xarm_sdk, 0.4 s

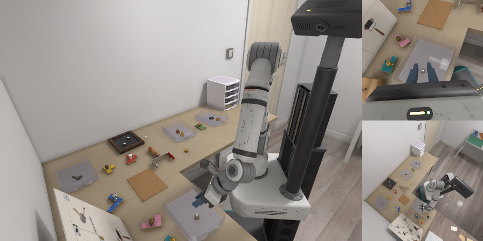R 313 282 890, 59 -15 -79, -32 -95 -5, 22. Base. Camera 299 794 1489, 10 -88 -46, -99 -10 -4
arm.set_servo_cartesian([313.1, 282.0, 890.4, -176.1, -37.2, -21.1])
arm.set_gripper_position(174)
base.move(0.0, 0.0, 0.0)

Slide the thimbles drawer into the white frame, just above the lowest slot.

arm.set_servo_cartesian([282.8, 265.1, 897.0, -175.0, -37.1, -38.4])
